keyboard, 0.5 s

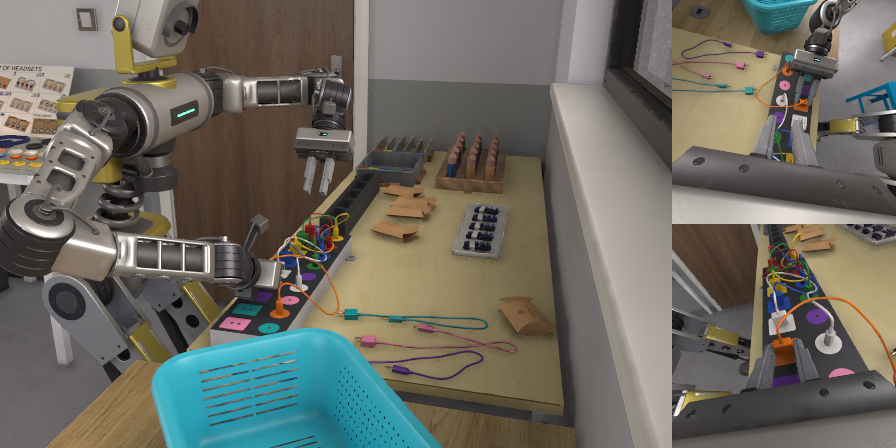R -130 518 1123, 22 51 83, 97 0 -26, 27. L -40 371 1224, -18 75 -64, -96 0 26, 22. Base. Camera 1320, 0 34 94, 100 0 0

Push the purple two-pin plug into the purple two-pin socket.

R> a2 r9 s7 z6 L> d10 f4 k1
